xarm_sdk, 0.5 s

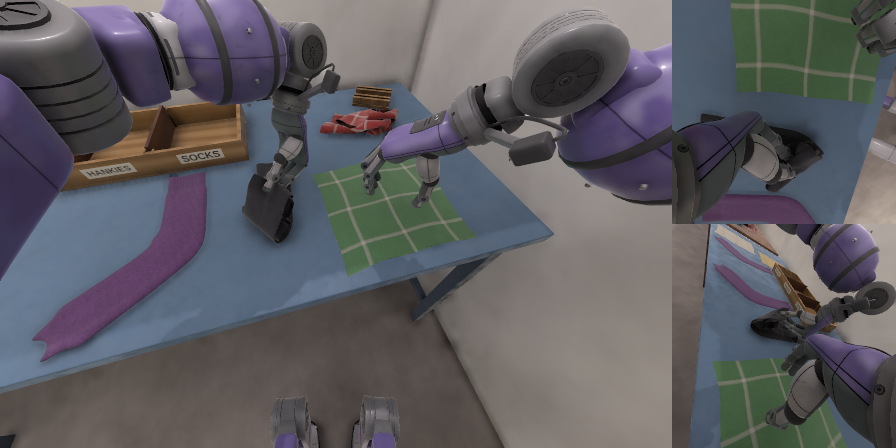R 457 -98 102, 0 0 -100, 43 90 0, 62, tips 15 9 124, 21 86 125, 4 86 125, -13 86 121. L 496 117 77, -78 48 -41, -34 22 91, 2, tips 16 -34 126, 22 -51 126, 4 -51 126, -13 -47 121. Base. Head 0 54. Camera 196 0 375, 59 0 -81, 0 -100 0
right.set_servo_cartesian([456.8, -97.6, 102.3, -180.0, -0.2, 154.7])
right.set_gripper_position(550)
right.move_thumb(15.0, 8.6, 124.4)
right.move_index(21.0, 85.7, 125.4)
right.move_middle(4.1, 85.6, 125.4)
right.move_ring(-12.7, 86.4, 121.4)
left.set_servo_cartesian([496.2, 116.6, 76.7, 114.0, -0.2, -121.8])
left.set_gripper_position(15)
left.move_thumb(15.6, -34.0, 125.9)
left.move_index(22.3, -50.7, 125.8)
left.move_middle(4.2, -50.6, 126.0)
left.move_ring(-13.0, -47.0, 121.2)
base.move(0.0, 0.0, 0.0)
head.move(0.0, 54.0)

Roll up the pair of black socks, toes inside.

right.set_servo_cartesian([457.0, -97.5, 102.4, -180.1, -0.1, 154.9])
right.set_gripper_position(548)
right.move_thumb(15.1, 8.2, 124.4)
right.move_index(20.3, 85.5, 125.4)
right.move_middle(3.6, 85.7, 125.3)
right.move_ring(-12.7, 86.9, 121.4)
left.set_servo_cartesian([506.2, 110.0, 64.9, 114.3, -0.1, -120.2])
left.set_gripper_position(0)
left.move_thumb(17.3, -58.9, 117.2)
left.move_index(19.7, -36.9, 119.8)
left.move_middle(4.6, -43.8, 122.6)
left.move_ring(-13.0, -46.8, 121.1)
base.move(0.0, -0.2, 0.0)
head.move(-0.1, 54.0)
